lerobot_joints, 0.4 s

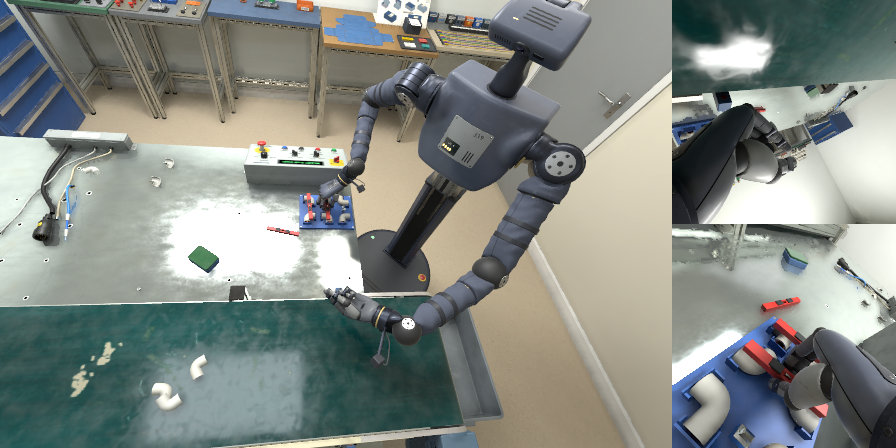R joints -37 42 -16 118 -22 -48 86, 304 -316 37, 13 8 -99, 89 -44 9, 3, tips 21 37 123, 17 56 125, 3 53 122, -10 43 56, -22 42 50. L joints 40 13 -31 57 101 -62 102, 648 -5 266, 22 -91 35, -1 36 93, 0, tips 15 -36 125, 16 -58 126, 7 -44 74, -10 -40 66, -21 -40 59. Torso joints 823. Base. Camera 899 121 1011, -48 -30 -83, -67 73 13
{"right_j1.pos": -37.1, "right_j2.pos": 42.4, "right_j3.pos": -16.0, "right_j4.pos": 118.2, "right_j5.pos": -22.3, "right_j6.pos": -47.7, "right_j7.pos": 85.5, "right_grip.pos": 3, "right_thumb_x.pos": 20.8, "right_thumb_y.pos": 36.9, "right_thumb_z.pos": 123.4, "right_index_x.pos": 17.1, "right_index_y.pos": 56.3, "right_index_z.pos": 124.7, "right_middle_x.pos": 2.6, "right_middle_y.pos": 52.8, "right_middle_z.pos": 121.8, "right_ring_x.pos": -9.9, "right_ring_y.pos": 43.1, "right_ring_z.pos": 55.8, "right_little_x.pos": -21.7, "right_little_y.pos": 41.7, "right_little_z.pos": 50.4, "left_j1.pos": 40.0, "left_j2.pos": 13.0, "left_j3.pos": -31.3, "left_j4.pos": 57.0, "left_j5.pos": 100.7, "left_j6.pos": -62.5, "left_j7.pos": 101.9, "left_grip.pos": 0, "left_thumb_x.pos": 14.9, "left_thumb_y.pos": -36.2, "left_thumb_z.pos": 124.9, "left_index_x.pos": 16.0, "left_index_y.pos": -57.9, "left_index_z.pos": 125.8, "left_middle_x.pos": 6.6, "left_middle_y.pos": -43.7, "left_middle_z.pos": 74.0, "left_ring_x.pos": -9.9, "left_ring_y.pos": -39.9, "left_ring_z.pos": 66.0, "left_little_x.pos": -21.1, "left_little_y.pos": -39.5, "left_little_z.pos": 59.1, "t1.pos": 823.4, "forward.pos": 0.0, "left.pos": 0.0, "turn_left.pos": 0.0}

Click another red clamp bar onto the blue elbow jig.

{"right_j1.pos": -38.5, "right_j2.pos": 44.1, "right_j3.pos": -14.3, "right_j4.pos": 122.2, "right_j5.pos": -20.2, "right_j6.pos": -50.4, "right_j7.pos": 84.7, "right_grip.pos": 0, "right_thumb_x.pos": 21.1, "right_thumb_y.pos": 74.2, "right_thumb_z.pos": 102.6, "right_index_x.pos": 19.9, "right_index_y.pos": 36.9, "right_index_z.pos": 116.3, "right_middle_x.pos": 4.7, "right_middle_y.pos": 42.3, "right_middle_z.pos": 116.3, "right_ring_x.pos": -10.1, "right_ring_y.pos": 43.4, "right_ring_z.pos": 55.6, "right_little_x.pos": -21.3, "right_little_y.pos": 41.7, "right_little_z.pos": 50.3, "left_j1.pos": 40.0, "left_j2.pos": 13.1, "left_j3.pos": -31.3, "left_j4.pos": 57.2, "left_j5.pos": 100.7, "left_j6.pos": -62.4, "left_j7.pos": 102.0, "left_grip.pos": 0, "left_thumb_x.pos": 14.9, "left_thumb_y.pos": -36.3, "left_thumb_z.pos": 124.9, "left_index_x.pos": 16.0, "left_index_y.pos": -58.0, "left_index_z.pos": 125.8, "left_middle_x.pos": 6.6, "left_middle_y.pos": -43.8, "left_middle_z.pos": 74.1, "left_ring_x.pos": -10.0, "left_ring_y.pos": -39.8, "left_ring_z.pos": 66.0, "left_little_x.pos": -20.8, "left_little_y.pos": -39.5, "left_little_z.pos": 59.2, "t1.pos": 823.9, "forward.pos": 0.0, "left.pos": 0.0, "turn_left.pos": 0.0}
